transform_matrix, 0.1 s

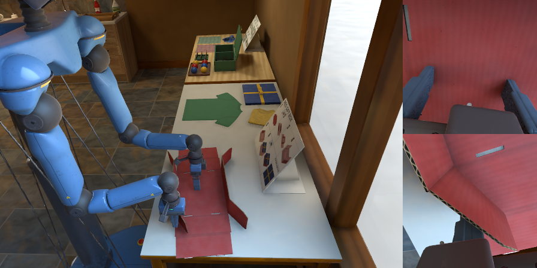R 391 -151 47, 0 0 -100, 100 0 0, 0. L 461 126 15, 1 0 -100, 0 -100 0, 94. Base. Camera 593 -882 974, -8 82 -56, 100 5 -6
right matrix: 0.002 1.000 -0.001 0.391 1.000 -0.002 0.002 -0.151 0.002 -0.001 -1.000 0.047; gripper: 0.000
left matrix: 1.000 0.001 0.006 0.461 0.001 -1.000 0.000 0.126 0.006 0.000 -1.000 0.015; gripper: 0.094
base: 0.000 0.000 0.000

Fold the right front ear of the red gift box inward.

right matrix: 0.002 1.000 0.002 0.408 1.000 -0.002 0.002 -0.133 0.002 0.002 -1.000 0.046
left matrix: 1.000 0.000 0.006 0.461 0.000 -1.000 0.000 0.126 0.006 0.000 -1.000 0.015
